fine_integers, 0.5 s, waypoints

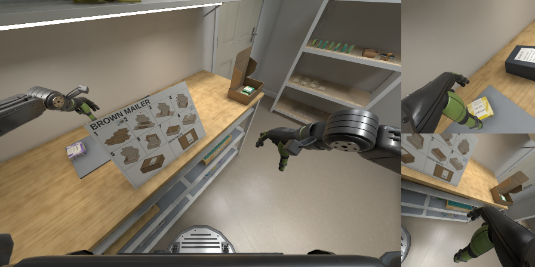R 352 -237 1035, -8 -3 -100, 94 34 -8, 91, tips 15 -6 124, 24 100 126, 6 99 125, -10 40 66, -21 40 59. L 614 518 991, 16 -15 -98, -88 -48 -7, 91, tips 15 6 124, 24 -100 125, 7 -100 125, -10 -40 66, -22 -39 59. Base. Head 0 48. Camera 102 1 1423, 67 0 -74, 0 -100 0
35235,-23680,103497,-17781,-25359,1097,9103,1506,-637,12445,2354,9982,12558,596,9949,12503,-1020,4009,6633,-2123,3952,5917,61394,51831,99108,26432,-15844,3322,9130,1501,649,12440,2392,-9990,12543,652,-9971,12537,-998,-4048,6612,-2167,-3882,5928,0,0,0,-15,8369

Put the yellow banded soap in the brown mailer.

35217,-23679,103494,-17779,-25360,1084,9058,1512,-629,12448,2341,9949,12514,592,9968,12502,-1031,3992,6608,-2088,3956,5926,61984,51068,92917,26172,-16219,3386,7755,1508,-587,12637,2387,-9417,12668,650,-9410,12536,-998,-4049,6375,-2151,-3980,5810,9,-11,0,-17,8364
